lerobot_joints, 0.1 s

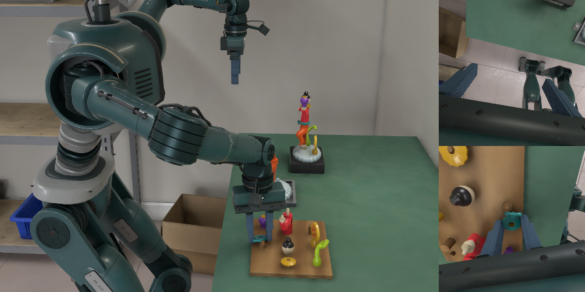R joints 88 49 -114 112 -104 65 -33, 407 -205 23, 5 1 -100, -98 -18 -5, 29. L joints -8 109 18 126 -69 87 -140, 325 343 252, 0 0 -100, 0 -100 0, 110. Torso joints 374. Base. Camera 413 -1366 702, -8 93 -37, 100 8 -1
{"right_j1.pos": 88.1, "right_j2.pos": 48.7, "right_j3.pos": -114.4, "right_j4.pos": 112.2, "right_j5.pos": -104.1, "right_j6.pos": 65.2, "right_j7.pos": -33.3, "right_grip.pos": 26, "left_j1.pos": -7.5, "left_j2.pos": 108.6, "left_j3.pos": 17.7, "left_j4.pos": 126.3, "left_j5.pos": -69.5, "left_j6.pos": 86.7, "left_j7.pos": -140.2, "left_grip.pos": 100, "t1.pos": 373.8, "forward.pos": 0.0, "left.pos": 0.0, "turn_left.pos": 0.0}

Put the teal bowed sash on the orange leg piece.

{"right_j1.pos": 88.9, "right_j2.pos": 48.9, "right_j3.pos": -113.8, "right_j4.pos": 112.7, "right_j5.pos": -103.3, "right_j6.pos": 66.2, "right_j7.pos": -32.4, "right_grip.pos": 0, "left_j1.pos": -7.5, "left_j2.pos": 108.5, "left_j3.pos": 17.6, "left_j4.pos": 126.4, "left_j5.pos": -69.5, "left_j6.pos": 86.7, "left_j7.pos": -140.2, "left_grip.pos": 100, "t1.pos": 373.9, "forward.pos": -0.1, "left.pos": -0.1, "turn_left.pos": 0.0}
